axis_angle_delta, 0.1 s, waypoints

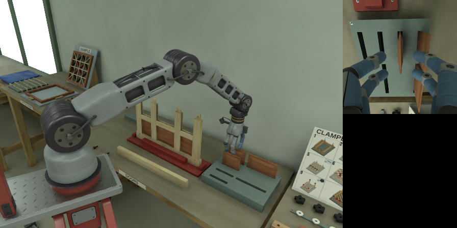R 202 -724 161, 0 1 -100, 41 -91 -1, 45, tips 19 -31 146, 18 31 146, -18 30 146, -18 -30 147. Base. Camera -582 21 872, 79 -41 -45, -45 -89 1

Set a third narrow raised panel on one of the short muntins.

position: 0.0 0.0 -0.5; rotation: -0.99 -0.06 -0.09 0.4; thumb: 0.0 0.0 0.0; index: 0.0 0.0 0.0; middle: 0.0 0.0 0.0; ring: 0.0 0.0 0.0
base: -0.1 0.0 0.0
